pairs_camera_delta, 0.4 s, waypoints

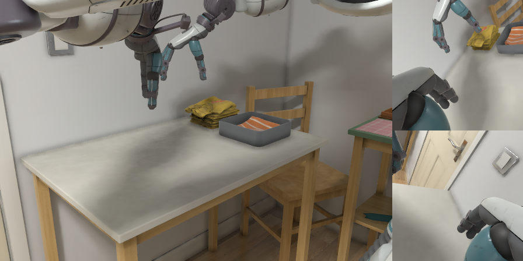R -43 -185 1182, -1 95 31, -100 0 -3, 110, tips 21 -7 153, 30 123 155, 5 123 155. L -114 -89 915, 0 95 31, 13 31 -94, 106, tips 21 5 153, 30 -122 155, 6 -121 155. Camera 439, 0 -95 -30

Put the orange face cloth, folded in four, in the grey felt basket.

R: position x=+0 y=+3 z=-11 rotation rx=+0.0 ry=+1.6 rz=+0.2 grip=+9 thumb thumb_x=+0 thumb_y=-5 thumb_z=-1 index index_x=+0 index_y=+6 index_z=-1 middle middle_x=+0 middle_y=+8 middle_z=+0 | L: position x=-13 y=+5 z=-18 rotation rx=-0.4 ry=-2.3 rz=-0.8 grip=+13 thumb thumb_x=+0 thumb_y=+9 thumb_z=-1 index index_x=+0 index_y=-7 index_z=-1 middle middle_x=+0 middle_y=-9 middle_z=+0
